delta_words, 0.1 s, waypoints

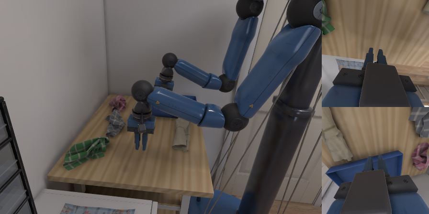R 26 467 1013, -15 99 1, -99 -15 8, 18. L -44 492 658, 0 100 0, 100 0 -10, 15. Base. Camera 583, 3 44 90, 100 -6 0

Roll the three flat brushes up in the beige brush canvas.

R right 15 down 10 near 10 ccw 1 tipleft 1 close 3 L right 20 away 30 tipaway 0 close 2 B500500500
